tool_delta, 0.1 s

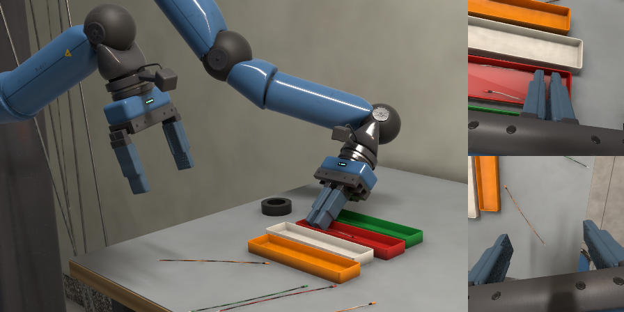R -122 300 1122, 28 96 -7, -57 10 -81, 94. L 123 444 1282, -58 64 -51, -66 1 75, 9. Base. Camera 466, -1 24 97, 100 5 0

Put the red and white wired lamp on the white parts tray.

R501500501 L497501503500499500498 B500500500
